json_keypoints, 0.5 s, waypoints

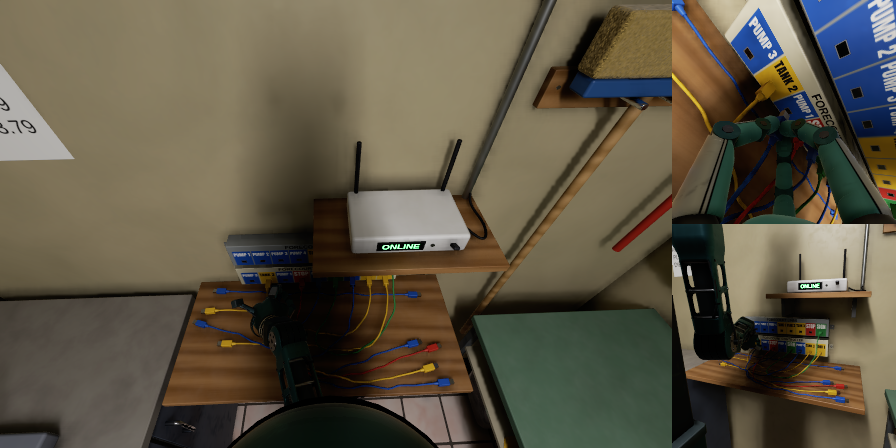R 541 154 985, 88 -1 -47, 22 -88 43, 6, tips 0 -15 151, 2 1 150, -14 8 151. Base. Camera 109 -2 1733, 68 -2 -73, -3 -100 0
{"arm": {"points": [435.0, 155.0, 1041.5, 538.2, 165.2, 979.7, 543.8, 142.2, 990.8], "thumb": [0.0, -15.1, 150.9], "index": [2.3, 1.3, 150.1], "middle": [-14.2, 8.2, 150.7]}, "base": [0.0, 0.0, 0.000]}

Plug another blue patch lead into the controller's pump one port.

{"arm": {"points": [438.1, 152.6, 1024.9, 542.1, 152.1, 964.3, 545.1, 134.2, 972.8], "thumb": [-1.0, -0.2, 143.0], "index": [-0.7, -2.6, 147.1], "middle": [-0.7, -4.8, 141.2]}, "base": [0.2, 0.0, 0.000]}
